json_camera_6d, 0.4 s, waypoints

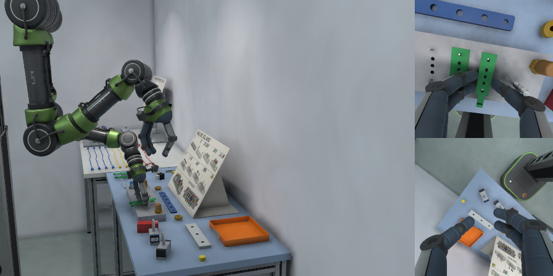R -146 37 1319, -1 98 20, -89 -10 45, 31, tips 0 -24 145, 12 24 147, -12 24 146. L -249 244 1749, 16 96 25, 36 18 -91, 21, tips 0 20 145, 12 -18 146, -12 -20 146. Base. Camera 1453, 0 -98 -21
{"right": {"position": [-0.146, 0.037, 1.319], "rotation": [-0.461, 0.176, -0.870, -0.887, -0.104, 0.449], "gripper": 0.031, "thumb": [0.000, -0.024, 0.145], "index": [0.012, 0.024, 0.147], "middle": [-0.012, 0.024, 0.146]}, "left": {"position": [-0.249, 0.244, 1.749], "rotation": [0.919, -0.234, 0.318, 0.362, 0.180, -0.915], "gripper": 0.021, "thumb": [0.000, 0.020, 0.145], "index": [0.012, -0.018, 0.146], "middle": [-0.012, -0.020, 0.146]}, "base": [0.000, 0.000, 0.000]}

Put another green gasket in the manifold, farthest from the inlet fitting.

{"right": {"position": [-0.146, 0.037, 1.319], "rotation": [-0.461, 0.175, -0.870, -0.887, -0.104, 0.449], "gripper": 0.031, "thumb": [0.000, -0.024, 0.145], "index": [0.012, 0.024, 0.147], "middle": [-0.012, 0.023, 0.146]}, "left": {"position": [-0.250, 0.249, 1.749], "rotation": [0.919, -0.234, 0.317, 0.362, 0.181, -0.915], "gripper": 0.020, "thumb": [0.000, 0.019, 0.145], "index": [0.012, -0.017, 0.146], "middle": [-0.012, -0.019, 0.146]}, "base": [0.000, 0.000, 0.000]}
